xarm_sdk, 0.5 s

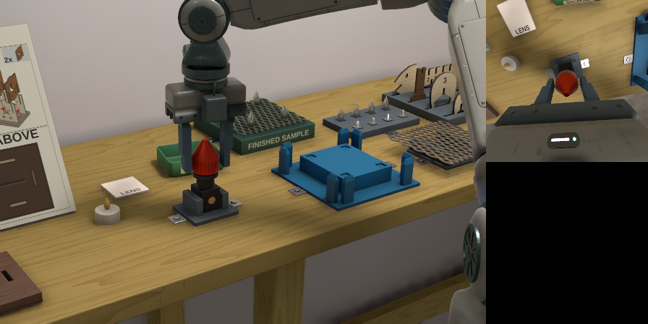R 549 127 88, 0 1 -100, -16 -99 -1, 51. Camera -432 680 576, 78 -49 -40, -53 -85 1
arm.set_servo_cartesian([549.4, 126.9, 88.2, -179.6, 0.0, -9.4])
arm.set_gripper_position(391)

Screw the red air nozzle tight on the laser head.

arm.set_servo_cartesian([549.9, 126.5, 88.1, -179.6, 0.1, 37.4])
